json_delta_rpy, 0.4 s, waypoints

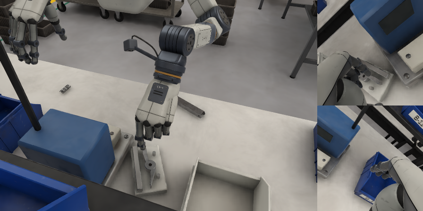R 467 -7 203, 0 0 -100, 100 0 0, 96, tips 15 -12 123, 21 106 124, 4 106 125, -13 107 122, -28 104 102. L 538 279 66, 1 -2 -100, -100 6 -1, 36, tips 15 -12 124, 15 -83 126, 7 -43 69, -10 -40 61, -22 -40 55. Camera 854 403 483, -69 -22 -69, -32 95 2

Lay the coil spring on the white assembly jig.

{"right": {"position": {"x": 38.4, "y": -84.4, "z": -5.5}, "rotation": {"roll": -0.3, "pitch": 0.6, "yaw": 0.0}}, "left": {"position": {"x": -102.2, "y": -50.4, "z": -2.3}, "rotation": {"roll": -2.7, "pitch": 1.0, "yaw": -0.9}, "grip": 0.39, "thumb": {"thumb_x": 0.1, "thumb_y": 1.1, "thumb_z": -0.1}, "index": {"index_x": 0.0, "index_y": -0.6, "index_z": 0.0}, "middle": {"middle_x": 0.0, "middle_y": 0.1, "middle_z": 4.7}, "ring": {"ring_x": 0.0, "ring_y": -0.2, "ring_z": 3.3}, "little": {"little_x": 0.0, "little_y": 0.0, "little_z": 2.0}}}
